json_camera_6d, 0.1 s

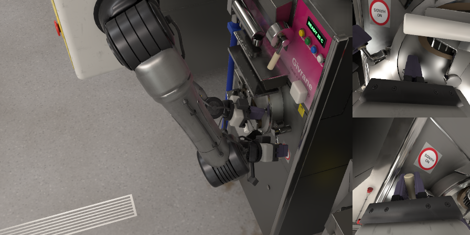R 339 105 1425, 89 -1 46, -46 -8 89, 17. L 278 -13 1482, 96 11 24, -7 -78 62, 0. Base. Camera 2049, -3 -62 -78
{"right": {"position": [0.339, 0.105, 1.425], "rotation": [-0.029, 0.997, 0.071, -0.456, -0.076, 0.887], "gripper": 0.017}, "left": {"position": [0.278, -0.013, 1.482], "rotation": [-0.256, 0.614, 0.747, -0.069, -0.782, 0.619], "gripper": 0.000}, "base": [0.000, 0.000, 0.000]}

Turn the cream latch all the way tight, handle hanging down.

{"right": {"position": [0.333, 0.101, 1.436], "rotation": [-0.062, 0.971, 0.232, -0.489, -0.232, 0.841], "gripper": 0.000}, "left": {"position": [0.281, -0.013, 1.483], "rotation": [-0.259, 0.613, 0.746, -0.067, -0.782, 0.620], "gripper": 0.000}, "base": [0.000, 0.000, 0.000]}
